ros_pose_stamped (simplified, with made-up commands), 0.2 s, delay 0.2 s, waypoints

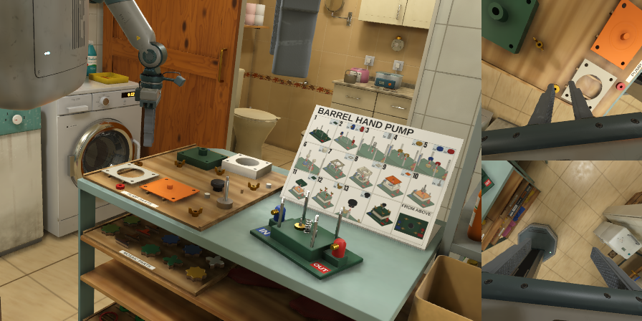R 435 -289 497, 0 0 -100, 0 -100 0, 128. L 112 656 100, 0 0 -100, 11 -99 0, 31. Camera 411 -687 530, -1 95 -32, 99 5 11
right_pose: {position: {x: 0.4346, y: -0.2888, z: 0.4967}, orientation: {x: -1.000, y: 0.000, z: 0.001, w: 0.001}}
right_gripper: {position: 0.1280}
left_pose: {position: {x: 0.1121, y: 0.6560, z: 0.0998}, orientation: {x: 0.999, y: 0.053, z: 0.001, w: 0.001}}
left_gripper: {position: 0.0306}

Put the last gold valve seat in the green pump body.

right_pose: {position: {x: 0.4353, y: -0.2889, z: 0.4964}, orientation: {x: -1.000, y: 0.007, z: 0.001, w: 0.001}}
left_pose: {position: {x: 0.0827, y: 0.6787, z: 0.0458}, orientation: {x: 0.997, y: 0.081, z: 0.001, w: 0.001}}
